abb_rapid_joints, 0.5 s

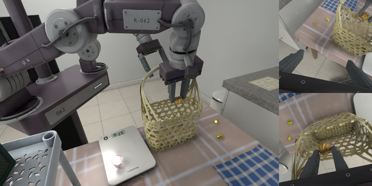R joints -22 60 35 17 83 -110, 525 80 206, -6 29 -96, -77 -62 -14, 32. L joints 34 5 136 62 33 -113, 401 266 218, 53 -22 -82, -43 -90 -4, 110. Torso joints 612. Camera 596 -344 474, -39 77 -51, 90 42 -7
T_ROB_R: MoveAbsJ [-21.8,59.6,35.1,16.9,82.5,-109.8], vmax, fine, tool0;
T_ROB_R: g_MoveTo 31.6;
T_ROB_L: MoveAbsJ [33.9,5.4,136.5,62.1,32.6,-112.7], vmax, fine, tool0;
T_ROB_L: g_MoveTo 109.9;
Set_torso [611.7];

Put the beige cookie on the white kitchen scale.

T_ROB_R: MoveAbsJ [-15.8,45.3,57.0,16.5,75.7,-114.3], vmax, fine, tool0;
T_ROB_R: g_MoveTo 29.1;
T_ROB_L: MoveAbsJ [33.9,5.4,136.5,62.2,32.6,-112.8], vmax, fine, tool0;
T_ROB_L: g_MoveTo 110.0;
